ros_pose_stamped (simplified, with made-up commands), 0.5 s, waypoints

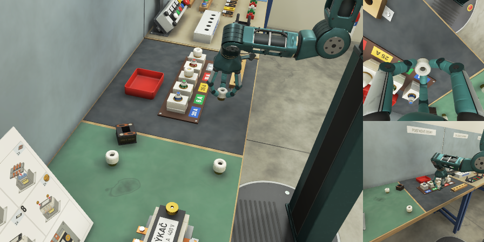R 324 -88 76, -1 0 -100, 8 100 0, 30, tips 0 -25 151, 19 11 151, -20 12 151. Base. Camera 489 932 749, -3 -78 -62, -100 -3 8
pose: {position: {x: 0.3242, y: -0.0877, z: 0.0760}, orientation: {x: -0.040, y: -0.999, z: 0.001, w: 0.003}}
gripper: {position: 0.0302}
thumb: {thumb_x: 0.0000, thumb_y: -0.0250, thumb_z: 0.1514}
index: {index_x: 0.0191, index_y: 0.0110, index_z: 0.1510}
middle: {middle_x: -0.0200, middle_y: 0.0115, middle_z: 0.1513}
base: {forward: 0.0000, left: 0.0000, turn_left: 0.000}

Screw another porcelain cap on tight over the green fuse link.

pose: {position: {x: 0.4051, y: -0.1192, z: 0.1130}, orientation: {x: 0.150, y: -0.989, z: 0.002, w: 0.000}}
gripper: {position: 0.0150}
thumb: {thumb_x: 0.0000, thumb_y: -0.0185, thumb_z: 0.1494}
index: {index_x: 0.0111, index_y: 0.0060, index_z: 0.1479}
middle: {middle_x: -0.0105, middle_y: 0.0066, middle_z: 0.1475}
base: {forward: 0.0002, left: 0.0000, turn_left: 0.001}
